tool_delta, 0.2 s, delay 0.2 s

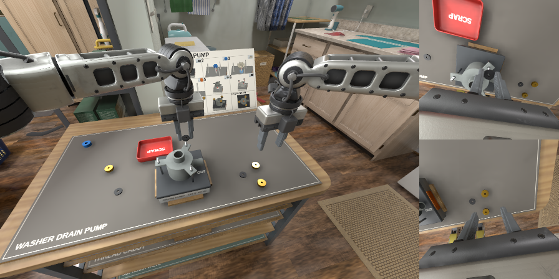R 177 324 342, 0 100 0, 97 0 25, 50. L -73 315 371, 0 100 0, 97 0 25, 23. Base. Camera 467, 0 67 74, 100 0 0

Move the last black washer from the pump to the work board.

R503479500 L492483500500500500495 B500500500
